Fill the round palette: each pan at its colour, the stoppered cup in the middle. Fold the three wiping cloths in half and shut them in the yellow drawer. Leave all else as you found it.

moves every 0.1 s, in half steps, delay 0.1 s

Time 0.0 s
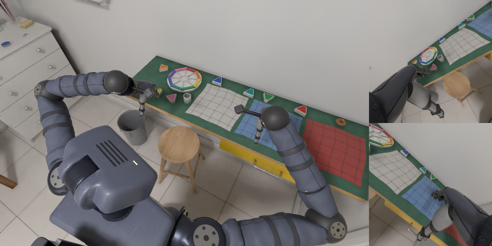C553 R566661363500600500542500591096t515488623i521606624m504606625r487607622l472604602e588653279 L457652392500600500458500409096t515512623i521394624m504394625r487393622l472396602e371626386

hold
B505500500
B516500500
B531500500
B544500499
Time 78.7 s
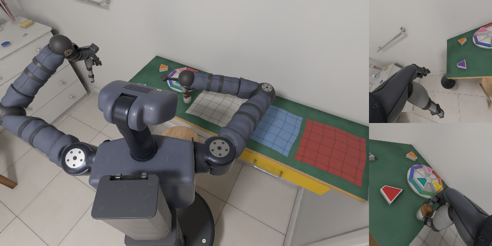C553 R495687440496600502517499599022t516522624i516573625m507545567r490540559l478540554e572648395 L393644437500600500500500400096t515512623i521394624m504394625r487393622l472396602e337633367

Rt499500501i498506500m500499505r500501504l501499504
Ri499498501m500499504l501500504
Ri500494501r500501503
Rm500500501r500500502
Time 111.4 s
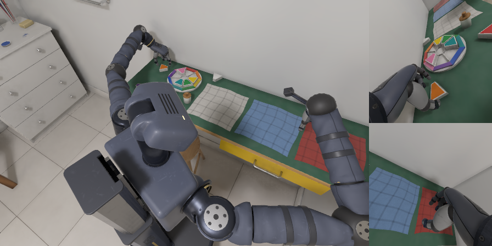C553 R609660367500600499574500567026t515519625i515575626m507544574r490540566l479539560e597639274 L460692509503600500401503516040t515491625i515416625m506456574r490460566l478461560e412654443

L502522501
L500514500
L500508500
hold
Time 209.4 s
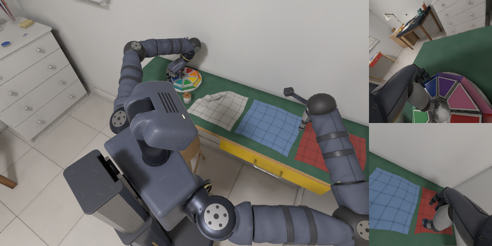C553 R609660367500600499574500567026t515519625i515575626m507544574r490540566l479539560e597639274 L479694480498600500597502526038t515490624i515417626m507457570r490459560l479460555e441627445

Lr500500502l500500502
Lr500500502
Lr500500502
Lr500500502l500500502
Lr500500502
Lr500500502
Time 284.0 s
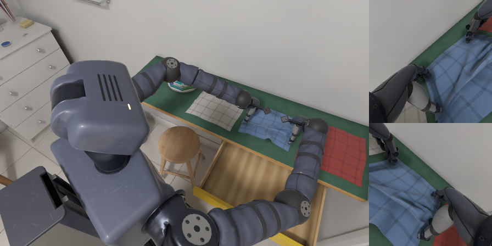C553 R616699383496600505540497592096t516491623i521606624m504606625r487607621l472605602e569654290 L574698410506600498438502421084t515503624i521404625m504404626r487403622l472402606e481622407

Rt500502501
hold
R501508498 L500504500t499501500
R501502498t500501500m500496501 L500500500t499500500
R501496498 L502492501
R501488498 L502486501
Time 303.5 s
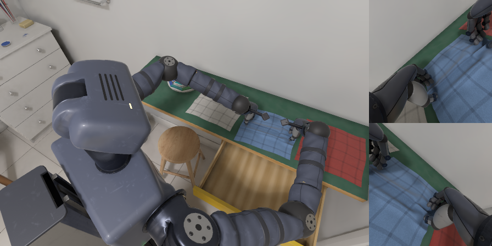C553 R612696377495600504539498592024t515528624i521566625m504566625r488567622l472569610e571656282 L569696400506600497438501421031t515476625i521430625m504430625r487430622l472427610e479622409

R499502494507500497500 L498500496505500496500
Li500499500
hold
hold
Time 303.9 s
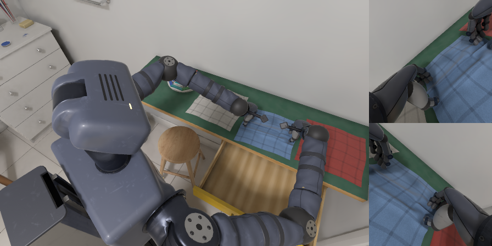C553 R612697376497600508539494592028t515525624i521568625m504568625r488569622l472571610e571657279 L569696400508600500438505422045t515483624i521423625m504423625r487422622l472421609e479622409

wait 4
R498504499 L500504500
R498508499 L500510500
R500510500 L500512500
R499510502 L500510500
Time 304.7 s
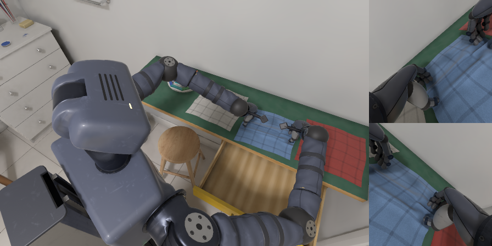C553 R612697376497600508539494592028t515525624i521568625m504568625r488569622l472571610e570658278 L569697400508600500438505422046t515484624i521423625m504423625r487422622l472421609e479623409

hold
hold
hold
Rt501503501i500496500m500496500r500496500l500495500 Lt500496500i500504500m500504500r500505500l500503500
Rt501504500m500495500r500495500 Lt500495500m500505500l500504500
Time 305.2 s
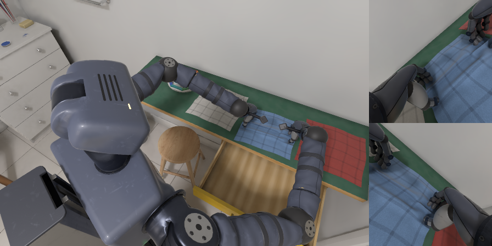C553 R612698376497600508539494592028t514526624i521568625m504568625r488569622l472571610e570658279 L569698400508600500438505421045t515483624i521423625m504423625r487422622l472421609e479624409

Rt501505500i500496500m500495500r500495500l500494500 Li500504500m500505500r500505500l500504500
Rt501506500i500495500m500495500r500495500l500494500 Lt500495500i500504500m500505500r500506500l500504500
Rm500495500r500495500l500494500 L501506503i500504500m500505500r500506500l500505500
Rt501504500i500495500m500495500r500495500l500494500 Lt501495500i500504500m500505500r500506500
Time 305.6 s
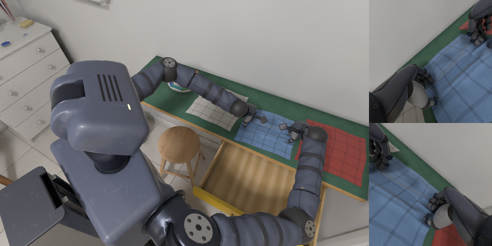C553 R612698376497600508539494592020t514527625i521563625m504562625r488563622l472563610e570658279 L569698400508600500438505422038t514482624i521428625m504429625r487429622l472425609e479624409

Rt501501499i500495500m500495500r500495500l500494500 Lt501494500i500504500m500505500r500506500l500505500
Ri500495500m500495500r500495500l500494500 Li500504500m500505500r500506500l500505500
Ri500495500m500495500r500495500l500494499 Lt501498500i500504500m500505500r500506500l501505500
Ri500495500m500494500r500495500l500494499 Li500504500m500505500r500506500l501506500
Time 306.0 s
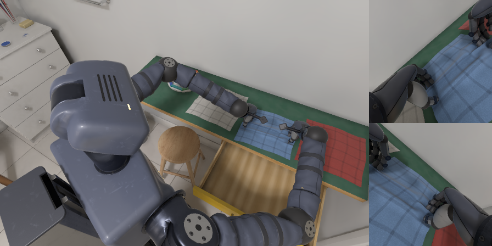C553 R612698376497600508539494592014t515528625i521557625m504555626r488556622l472556610e570658279 L569698399508600500438505422031t514481625i521433625m504436625r487437622l472432609e479624409

Ri500495500m500494500r500495500l500495500 Li500504500m500505500r500506500l500506500
Ri500494499m500494499r500495500 Li500504500m500505500r500506500l500506500
Rt500503500m500498499r500495500 Li500504500m500505499r500506500l500506500
Rt501508499m500499499 Li500504500m500506499r500506500l500506500
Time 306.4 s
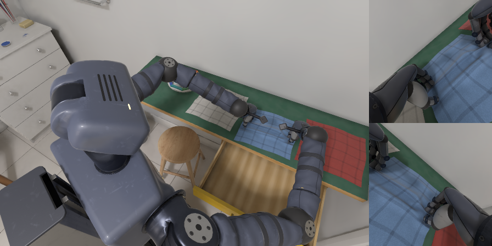C553 R612698376497600508539494592008t515527624i521552626m504550626r487551622l472550609e570658279 L569698400508600500438505422027t515481625i521438625m504441626r487444622l472438609e479624409

Rt501513498i500497499m500498499 Li500504500m500505500r500506499l500506500
Rt502515496i500495498m500497499 Li500505500m500504500l500506500
Rm500496499 Li500505500m500504500l500506500
Rt501510497i499494498 Li500505500m500505500
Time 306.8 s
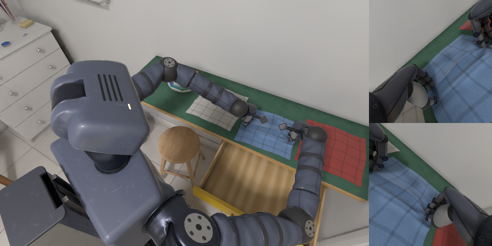C553 R612698376497600508539494592000t515534624i521548625m504547625r487547622l472549609e570658279 L569698400508600500438505422021t515482625i521444625m504448625r487452621l472447610e479624409

Li500505500m500505500
Rt501510497 Li500505500
R501504498t501511497 Lt500494499i500504499m500501499
Lt500486499i500504499m500503499
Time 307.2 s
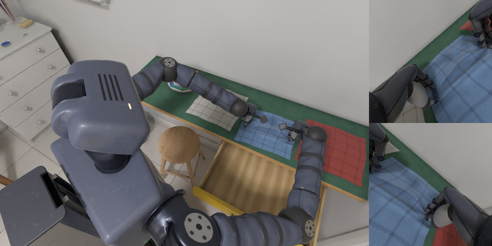C553 R612698376497600508539493592000t515534624i521547625m504546625r487547622l472549609e570658279 L569698400508600500438505421016t515481625i521449626m504452626r487452621l472451610e479624409

Lt501482498i500503499m500504499
Ri500494498 Lt501482496i500504498m500505498
Lt501488497i500505498
hold
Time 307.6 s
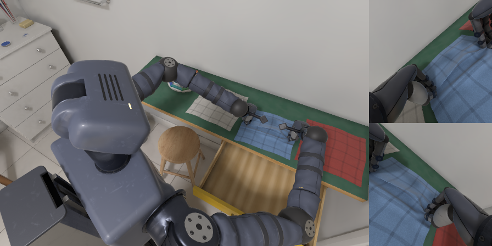C553 R612698376497600508539493592000t515534624i521547625m504546625r487547622l472549609e570658279 L569698400508600500438505421000t516465623i521454624m504454625r487452621l472451610e479624409

Rt501512497i499494498
hold
Lt501493499
Lt501493498
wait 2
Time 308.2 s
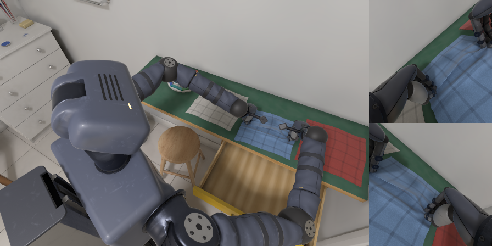C553 R612698376497600508539493592000t515535624i521548625m504546625r487547622l472549609e570658279 L569698400508600500438505421000t516464623i522454624m504455624r487452621l472451610e479624409

R501502498 L498502499
R501498498 L498498499
R501492498 L500492500
R500486500 L500486500
R500482500 L500484500
R500484500 L500484500r500501500
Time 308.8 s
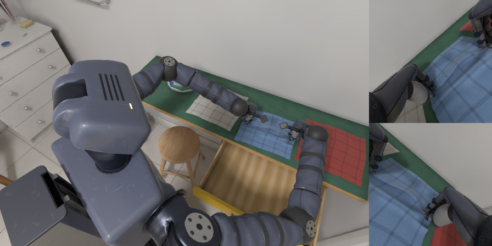C553 R612696376497600508539494592000t515535624i521548625m504546625r487547622l472549609e570658278 L569696400508600500438505422000t516463623i522454624m504456624r487452621l472451610e479623409

R500484500 L500484500
R500486500 L500486500
Li499502499m500496500r500496500l501496500
hold
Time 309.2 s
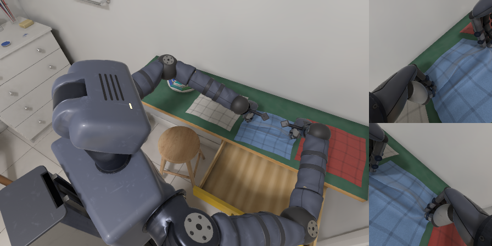C553 R612693376497600508539494592000t515535624i521548625m504546625r487547622l472549609e571656278 L569693400508600500438505421000t516463623i522454624m504456624r487453621l472451610e478621410

hold
R500500500 L500500500t500500501i499500500m500498501
Lt500499501i500498501m500497500r500497500l500498500
Lt500499501i500498501l499496501
Lt500500501i499498501m500497500l499495501
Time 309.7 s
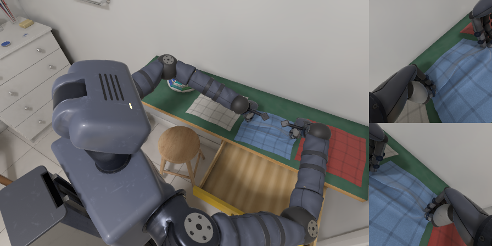C553 R612693376497600508539494592000t515535624i521548625m504546625r487547622l472549609e571656278 L569693400508600500438505421000t515463624i521451625m504451624r487449621l473447610e478621410

Li499498501m500497500r500497500l499495501
Li499498501r500497501l499495501
Lm501497500r500496501l499495501
Li500498501r501496501l499495501
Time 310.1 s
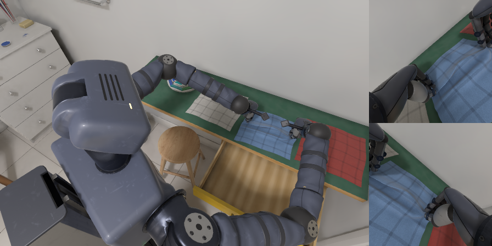C553 R612693376497600508539494592000t515535624i521548625m504546625r487547622l472549609e571656278 L569693400508600500438505422000t515463625i520449626m504448624r487445621l472441611e478621410

Lm501497500l500495501
Lm500497500r501496500l500495500
Li500498501l500495500
Li500498500m500497500r501496501l500495500
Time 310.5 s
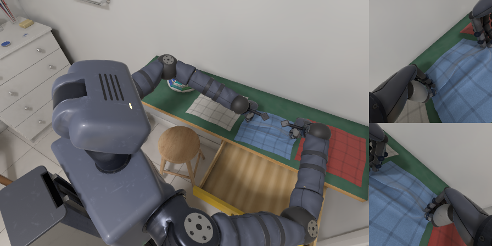C553 R612693376497600508539494592000t515535624i521548625m504546625r487547622l472549609e571656278 L569693400508600500438505422003t515463625i520446626m505445624r488441622l471434612e478621410

Li500498501m500497501r501495501l500495500
Lm500497501l500495500
Li500498501m499497501r499498500l501498499
Li500498501m500497500r499497500l500495500
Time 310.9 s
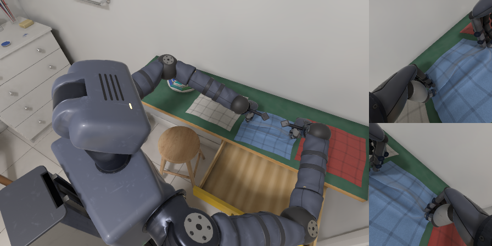C553 R612693376497600508539494592000t515535624i521548625m504546625r487547622l472549609e571656278 L569693400508600500438505422006t515463625i520444627m505441624r489435623l471427612e478621410

Li500498500m500497500r500496500l501495499
Lm500497501r500496500l501495499
Li500498501m500496501r500496501l501495499
Li500498501m500496501r500495501l501495499
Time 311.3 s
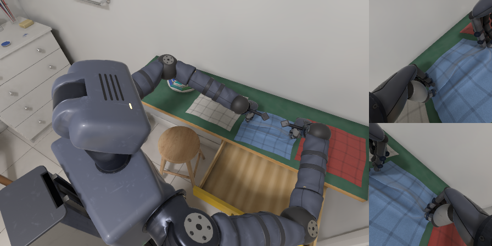C553 R612693376497600508539494592000t515535624i521548625m504546625r487547622l472549609e571656278 L569693400508600500438505422009t515463625i520442627m504437625r489431623l472422611e478621410

Li500498500m500497500r500496500l501495499
Li500498500m500497500r500497500l501495499
Lm500496500r500497500l501496499
Li500497501r500496500l501496499
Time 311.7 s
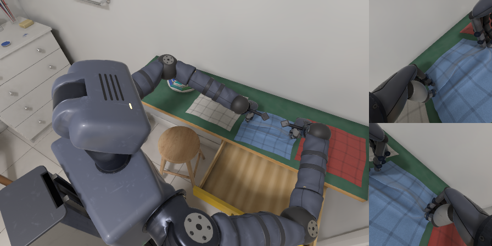C553 R612693376497600508539494592000t515535624i521548625m504546625r487547622l472549609e571656278 L569693400508600500438505422011t515463625i520442627m504432626r489426624l473415610e478621410

Li500497501m500496501l500497499
Lm500496501r500496500
Li500498500m500496500r500496500l500498500
Lt500507500i501496498m500508499r499514498l500521501
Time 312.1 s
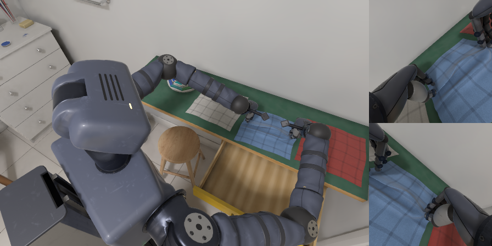C553 R612693376497600508539494592000t515535624i521548625m504546625r487547622l472549609e571656278 L569693400508600500438505422014t515463625i520441628m504427627r488421624l473411609e478621410

L498500499496500502500t500516500i501486498m500501499r499507498l499515501
L497500501495500504500t500518500i501483498m500496499r499500498l500505499
L499500502494500506500i500487499
L499502502494500506500
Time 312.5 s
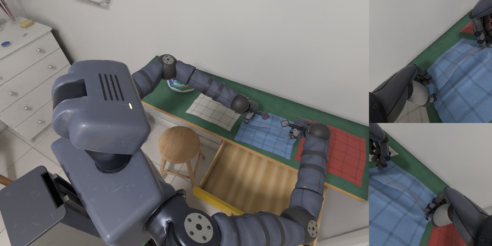C553 R612693376497600508539494592000t515535624i521548625m504546625r487547622l472549609e571656278 L569693400506600498438503421033t515477625i521429626m504428625r487427622l472425610e478621410

L498502499493500503500l500499500
L497500501493500503500
L497500501494500506500
L497502501494500506500
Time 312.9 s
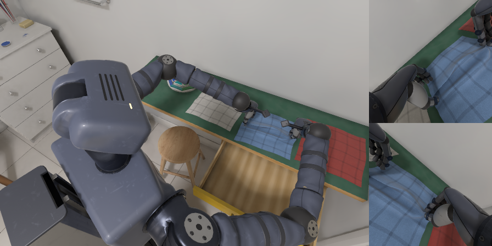C553 R612693376497600508539494592000t515535624i521548625m504546625r487547622l472549609e571656278 L568694400503600493438497421044t515482625i521424626m504424625r487423622l473421609e478622410

L498502499494500506500
L497502501495500504500
L497502501495500504500
L499500502495500504500
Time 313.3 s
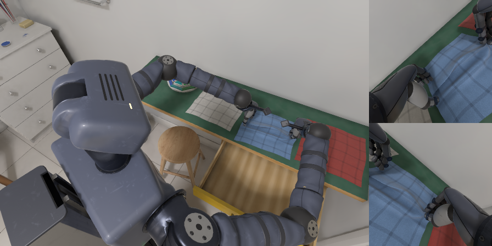C553 R612693376497600508539494592000t515535624i521548625m504546625r487547622l472549609e571656278 L568694400499599490438491422044t515482625i521424626m504424625r487423622l473421609e478622410

L500500500496500502500
hold
hold
hold
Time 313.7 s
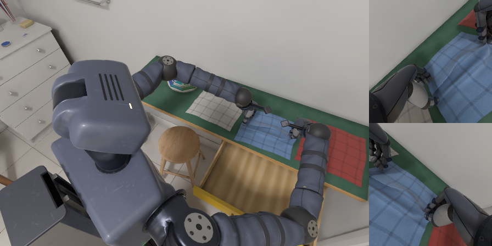C553 R612693376497600508539494592000t515535624i521548625m504546625r487547622l472549609e571656278 L567694400497599487439488422044t515482625i521424626m504424625r487423622l473421609e478623410

hold
L500506500
L500512500
L498516499
L499514502
L505510508
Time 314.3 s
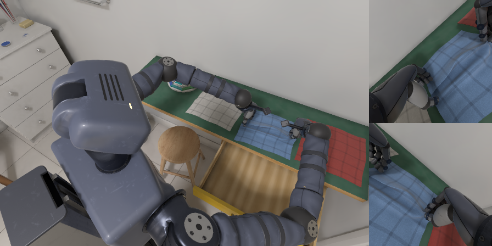C553 R612693376497600508539494592000t515535624i521548625m504546625r487547622l472549609e571656278 L567696400497599487439488422044t515482625i521424626m504424625r487423622l473421609e478624410

L509504513
L510502514
L510502514m499497501
L510502514
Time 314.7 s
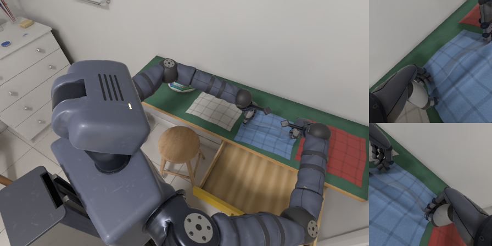C553 R612693376497600508539494592000t515535624i521548625m504546625r487547622l472549609e571656278 L568698402497599487439488422042t515482625i521424625m504426625r487423622l473421609e479625409

L510502514m500496501
L510502514
L510500514i501498500m500495502
L507496507501500498500e505490496
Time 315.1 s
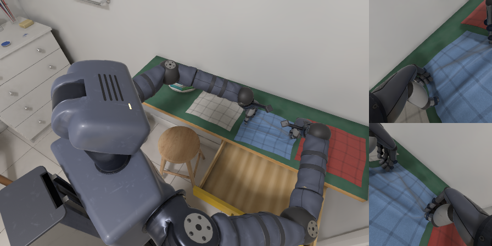C553 R612693376497600508539494592000t515535624i521548625m504546625r487547622l472549609e571656278 L571698405497599487439488422042t515483625i521425625m504426625r487423622l473421609e480626408

L502492501504500498500m500495501e500484500
L498488496505500496500i499500500m500495501e494490506
L495488492506500494500i499501500m500500499e493492507
Lm500503499
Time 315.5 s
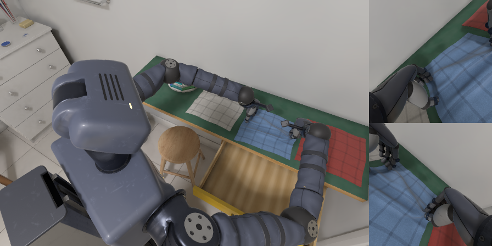C553 R612694376497600508539494592000t515535624i521548625m504546625r487547622l472549609e571656278 L572696405499599489438491422046t515483625i521423625m504421626r487423622l473421609e480624408

L498496499
hold
hold
L496500491501500498500t500499500r500502500l500502500
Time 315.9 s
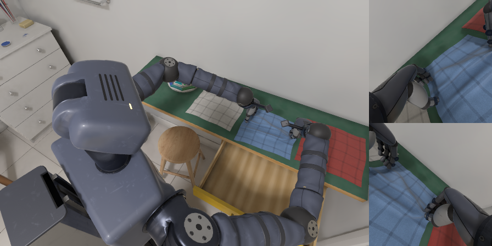C553 R612693376497600508539494592000t515535624i521548625m504546625r487547622l472549609e571656278 L571695405501600491438493422044t515483625i521424625m504423625r487423622l473421609e479624409

L492502483505500496500t500494499i500502500m500501500
L488504478508500495500t500498500m500502500
L488504478506500494500t500496499i500502500
L491506485505500496500t500502500
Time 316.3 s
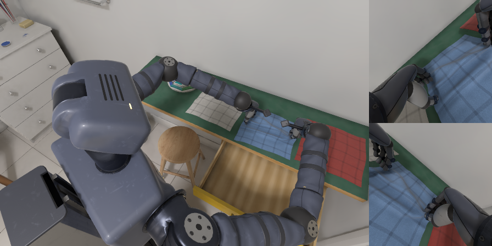C553 R612693376497600508539494592000t515535624i521548625m504546625r487547622l472549609e571656278 L570696401503600495438498422039t515479624i521426625m504425625r487425622l473423609e479623409

L494508491504500498500
hold
L498504499i500499500
hold
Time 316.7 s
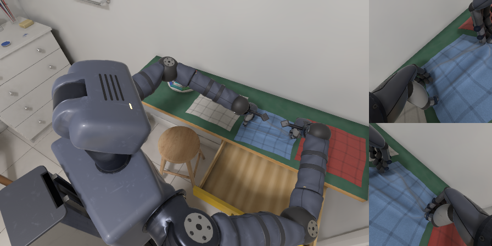C553 R612693376497600508539494592000t515535624i521548625m504546625r487547622l472549609e571656278 L569697400505600497438501421040t515481624i521426625m504425625r487425622l473423609e478623409

L500500500
hold
L500502500
L500506500
L500508500
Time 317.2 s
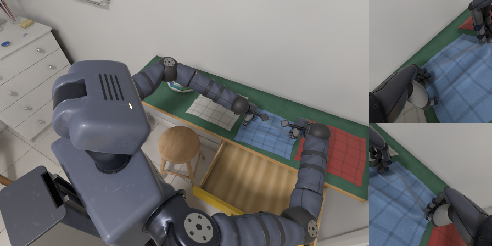C553 R612693376497600508539494592000t515535624i521548625m504546625r487547622l472549609e571656278 L569697400505600497438501422040t515481624i521425625m504425625r487425622l473423609e478624409

L500508500
hold
hold
L499504497t500495500i500505500m500504500r500505500l500504500
L498504496
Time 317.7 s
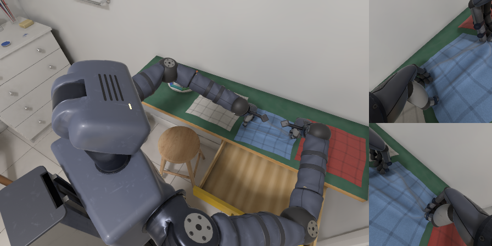C553 R612693376497600508539494592000t515535624i521548625m504546625r487547622l472549609e571656278 L569698400505600497438501421040t515481624i521426625m504426625r487425622l473423609e479625409

L496504495i500505500r500505500l500504500
L494506494t500496500i500505500m500505500r500505500l500505500
L494506494t500496500i500505500r500505500
L494506494t500496500i500505500m500502500r500505500l500505500
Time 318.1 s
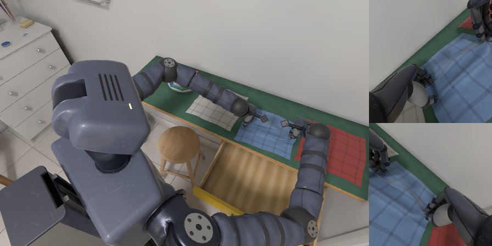C553 R612693376497600508539494592000t515535624i521548625m504546625r487547622l472549609e571656278 L568698399505600497438501422031t515476624i521432626m504428625r487433622l472430609e478624409

L494506494t500495500i500506500m500499500r500505500l500505500
L494506494t500495500i500506500m500499500r500505500l500505500
L494506494t500495500i501507500r500505500l500506500
L496506495t500495500i501507499r500506500l500506500
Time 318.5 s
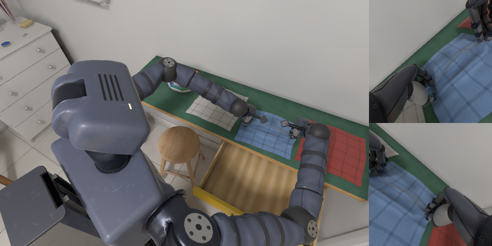C553 R612693376497600508539494592000t515535624i521548625m504546625r487547622l472549609e571656278 L567698398505600497438501421023t515471625i520437626m504429625r487439622l472436609e478624410

L496506495t500496500i500508499r500506500l500506500
L496508495t500495500i500509499r500506500l500506500
L496508495t500495500i500503499r500506500l500506500
L495508492t500494500r500506500l500506500
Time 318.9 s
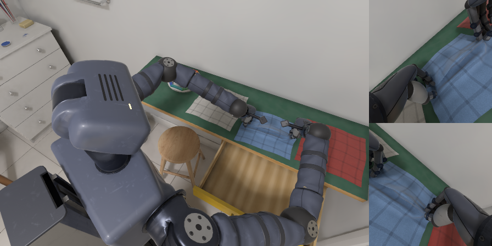C553 R612693376497600508539494592000t515535624i521548625m504546625r487547622l472549609e571656278 L567698398506600497438501421018t515467625i521440627m504429625r487445622l472443610e478624410

L494508491t500494499r501506500l501506500
L494508494t500494499
L494508494t500494500e504496498
L494508494
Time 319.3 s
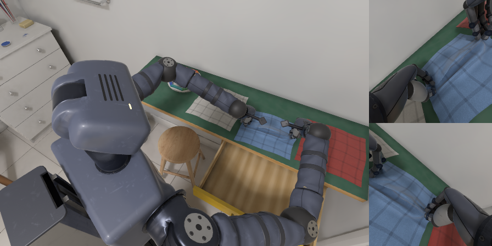C553 R612693376497600508539494592000t515535624i521548625m504546625r487547622l472549609e571656278 L566698397506600497438501421012t515460624i522439626m504427625r488453622l473451610e478624410

L494508494t500495500
Lt500495500
Lt500497499i499505499r500487500l499491500
Lt500493497i499509498m500505499r500488500l500488500
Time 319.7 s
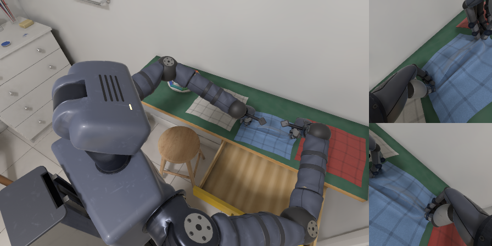C553 R612693376497600508539494592000t515535624i521548625m504546625r487547622l472549609e571657278 L566698396506600497438502421007t515455625i522439626m504427625r488453622l473451610e478623410

Lt501489496i499512497m500506499r500492500l500492500
hold
hold
Lt500504501i500503499m500502501r500504500l500504500
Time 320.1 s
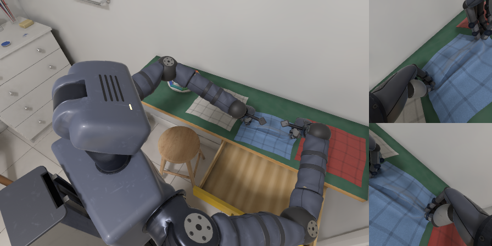C553 R612693376497600508539494592000t515535624i521548625m504546625r487547622l472549609e571657278 L566698396506600497438502421000t515450623i521441626m504432624r488442622l472441610e478623410

Lt500503501m500503501r500506500l500506500
Lm500504501r500506500l500506500
L500500500500500500500m500505500r500506499l500506499
Lt501501500i499504499m500501499r500501500l500503500
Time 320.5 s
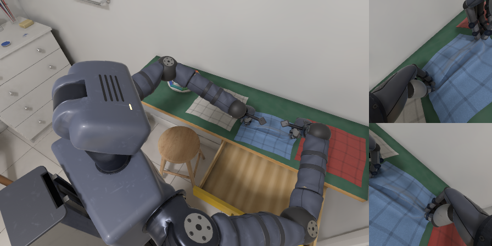C553 R612693376497600508539494592000t515535624i521548625m504546625r487547622l472549609e571657278 L566698396506600497438502421000t514453624i522442626m504433626r488448622l472447610e478623410

Lt501497499i499505499m500501499r500496500l500495500
Lt501493497i499507498m500501499
Lt501490496i499508497m500503499
hold
